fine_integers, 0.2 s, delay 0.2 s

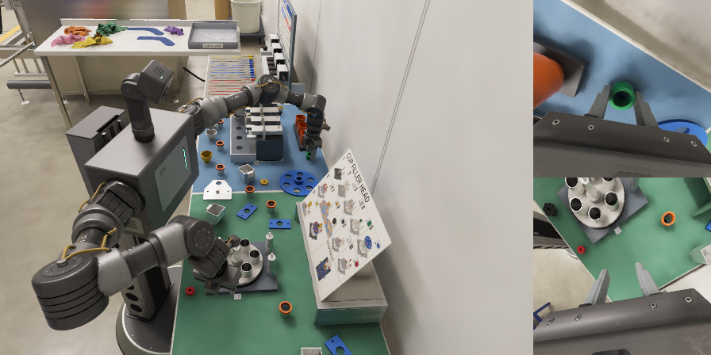R 410 -296 1018, 1 26 -97, 100 -4 0, 46. L 504 649 826, 0 0 -100, 57 -82 0, 41. Base. Camera 648 -809 1869, -19 75 -64, 96 27 3
41012,-29588,101798,-21233,-20423,-2805,4617,50394,64911,82556,-29970,-9405,60,4078,0,0,0

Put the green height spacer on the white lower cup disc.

40973,-29613,101819,-21232,-20424,-2815,4617,49290,59026,89347,-30083,-9092,-9,3116,2,-1,1
